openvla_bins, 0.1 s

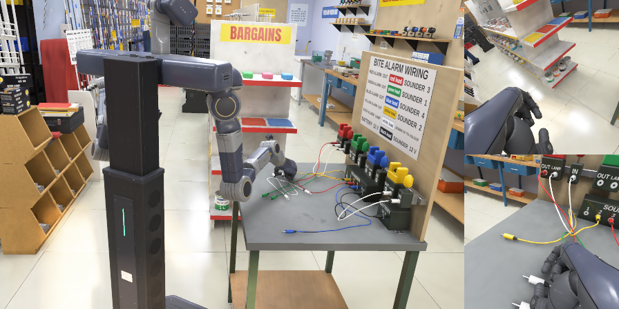R 234 97 1736, -14 65 75, 98 -2 20, 8, tips 18 30 106, 18 64 108, 6 43 74, -10 40 66, -21 39 59. L -450 -146 1791, 20 95 25, -29 30 -91, 8, tips 18 -31 106, 18 -64 108, 6 -43 74, -10 -40 66, -21 -39 60. Base. Camera 661, 5 -94 -33

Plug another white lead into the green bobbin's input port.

128 130 128 128 128 128 23 128 128 128 128 128 128 128 128 128 128 128 128 128 128 128 128 128 128 128 128 128 22 128 128 128 128 128 128 128 128 128 128 128 128 128 128 128 128 128 128
